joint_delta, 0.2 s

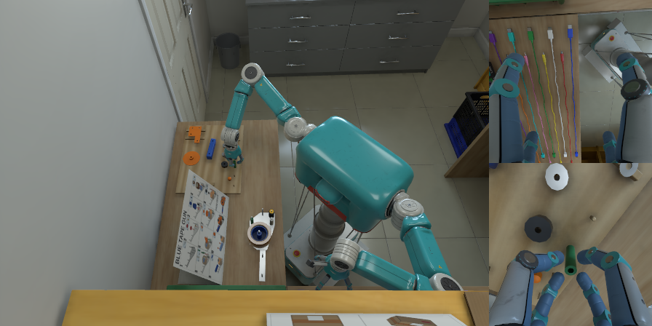R joints 75 118 -103 132 89 -58 -96, 249 -486 63, -1 1 -100, -55 84 1, 26, tips 0 -19 123, 20 0 123, 0 20 123, -20 0 123. L joints 100 70 -65 112 -65 101 -23, 390 234 305, 0 0 -100, 0 -100 0, 126, tips 0 73 123, 73 0 123, 0 -73 123, -73 0 123. Torso joints 406. Camera 773 310 1476, -33 -44 -83, -75 66 -5

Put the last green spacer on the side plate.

R498498499499497503502499t500500500i501500500m500500500r500500500
